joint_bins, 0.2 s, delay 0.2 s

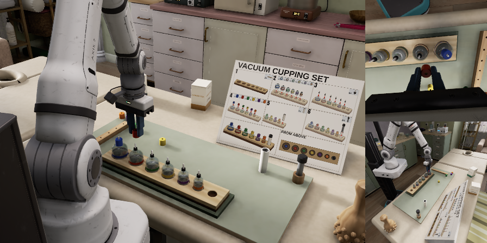R joints -3 27 122 0 30 25, 500 26 143, 1 0 -100, 36 93 0, 22. Torso joints 518. Base. Camera -394 -309 698, 86 18 -48, 21 -98 1

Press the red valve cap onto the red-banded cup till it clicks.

128 127 130 128 127 128 0 128 128 128 128
